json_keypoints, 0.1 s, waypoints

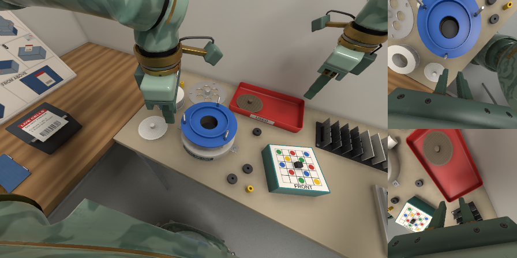R 598 -199 141, 1 2 -100, 89 -45 0, 30. L 396 137 152, 0 1 -100, -97 -26 0, 20. Base. Head 17 56. Camera 206 22 406, 54 17 -83, 30 -95 0
{"right": {"points": [596.8, -200.8, 261.1, 575.2, -187.4, 141.2, 620.1, -210.2, 141.1]}, "left": {"points": [396.5, 135.7, 272.2, 376.8, 131.9, 152.2, 415.6, 142.2, 152.3]}, "base": [0.0, 0.0, 0.000], "head": [0.302, 0.972]}

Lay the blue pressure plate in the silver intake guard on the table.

{"right": {"points": [590.7, -220.4, 275.0, 568.5, -207.2, 155.2, 613.3, -230.2, 154.9]}, "left": {"points": [396.4, 103.2, 270.7, 378.3, 98.4, 150.5, 416.9, 109.5, 150.9]}, "head": [0.289, 0.971]}
